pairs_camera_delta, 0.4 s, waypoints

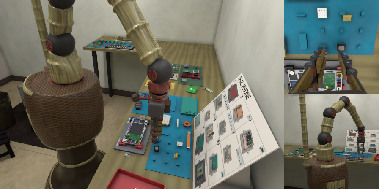R 52 161 753, -2 85 53, -19 51 -84, 30. Camera 577, 2 -86 -51

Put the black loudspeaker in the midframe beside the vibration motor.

position x=+6 y=+23 z=-19 rotation rx=-1.3 ry=+2.3 rz=+1.6 grip=-1
